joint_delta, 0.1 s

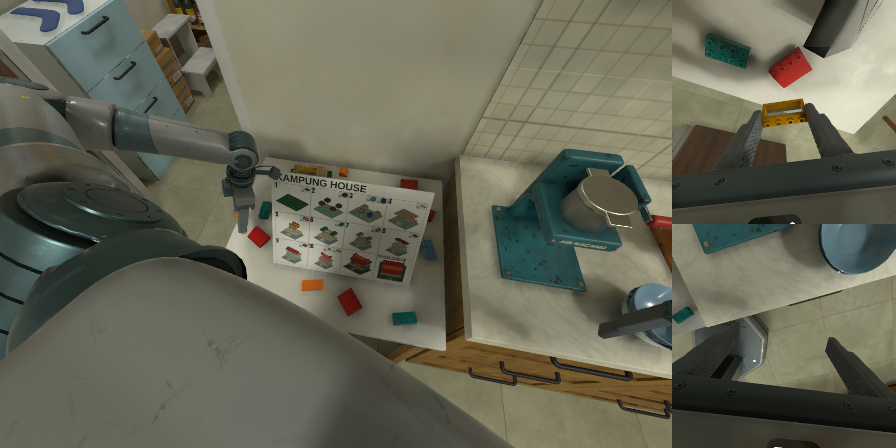R joints 122 64 -136 130 89 -69 61, 443 -359 311, 0 0 -100, 0 -100 0, 128. L joints 35 79 -72 115 66 -79 5, 319 530 101, -25 16 -96, -56 -83 1, 63. Torso joints 830. Base. Head 34 58. Camera 111 39 800, 43 30 -85, 56 -83 0

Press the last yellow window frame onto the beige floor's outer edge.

L537479505464449480259490 B500500500
